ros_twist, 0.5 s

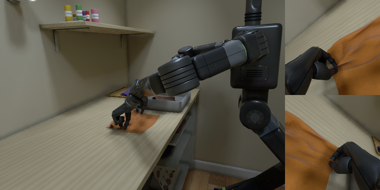R 526 14 814, -1 7 -100, 100 -1 -1, 0, tips 16 49 122, 16 64 124, 7 44 66, -10 40 58, -21 40 53. L 518 251 815, -1 -8 -100, -100 -1 1, 0, tips 18 -43 124, 22 -58 125, 6 -44 65, -9 -40 58, -21 -40 52. Base. Camera 76 1053 1191, 38 -89 -24, -92 -39 -2

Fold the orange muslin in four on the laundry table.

right_twist: {linear: {x: -0.006, y: -0.001, z: 0.048}, angular: {x: 0.00, y: -0.02, z: 0.02}}
right_gripper: {position: 0.001}
right_thumb: {thumb_x: 0.000, thumb_y: 0.000, thumb_z: 0.000}
right_index: {index_x: 0.000, index_y: 0.000, index_z: 0.000}
right_middle: {middle_x: 0.000, middle_y: 0.002, middle_z: -0.003}
right_ring: {ring_x: 0.000, ring_y: 0.003, ring_z: -0.004}
right_little: {little_x: -0.001, little_y: 0.002, little_z: -0.004}
left_twist: {linear: {x: -0.003, y: 0.000, z: 0.050}, angular: {x: 0.01, y: -0.02, z: 0.00}}
left_gripper: {position: 0.000}
left_thumb: {thumb_x: 0.000, thumb_y: 0.000, thumb_z: 0.000}
left_index: {index_x: 0.000, index_y: 0.000, index_z: 0.000}
left_middle: {middle_x: 0.000, middle_y: -0.001, middle_z: -0.002}
left_ring: {ring_x: -0.002, ring_y: -0.004, ring_z: -0.003}
left_little: {little_x: 0.000, little_y: 0.000, little_z: 0.000}
cmd_vel: {linear: {x: 0.000, y: 0.000}, angular: {z: 0.000}}
